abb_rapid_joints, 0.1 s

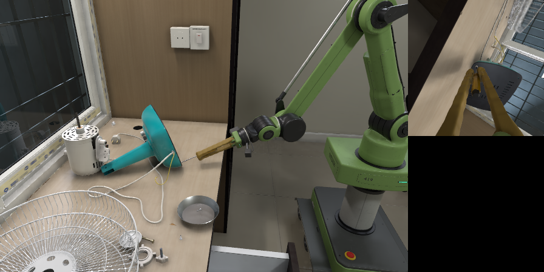R joints 68 29 147 -10 21 67, 341 -779 46, 29 -89 -36, 62 -11 78, 8. Torso joints 14. Camera 1252 -644 606, -88 -12 -46, -13 99 0
MoveAbsJ [68.0,29.4,147.1,-9.7,20.9,67.5], vmax, fine, tool0;
g_MoveTo 7.7;
Set_torso [14.4];

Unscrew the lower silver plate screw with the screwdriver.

MoveAbsJ [68.2,29.8,147.1,-8.4,21.0,42.9], vmax, fine, tool0;
g_MoveTo 0.0;
